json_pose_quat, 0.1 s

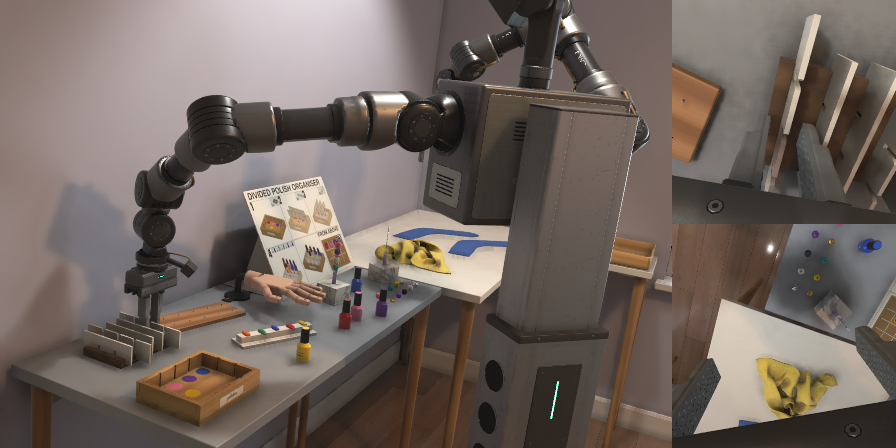R 516 -82 387, 0 0 -100, 26 97 0, 110. L 261 718 45, 0 0 -100, -67 75 0, 24. Base. Camera -1186 908 628, 90 -37 -23, -35 -93 10
{"right": {"position": [0.516, -0.082, 0.387], "rotation": [0.002, -0.130, -0.992, -0.002], "gripper": 0.110}, "left": {"position": [0.261, 0.718, 0.045], "rotation": [0.001, 0.357, -0.934, -0.002], "gripper": 0.024}, "base": [0.000, 0.000, 0.000]}

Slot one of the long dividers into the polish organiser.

{"left": {"position": [0.261, 0.719, 0.036], "rotation": [0.000, 0.357, -0.934, -0.004]}}
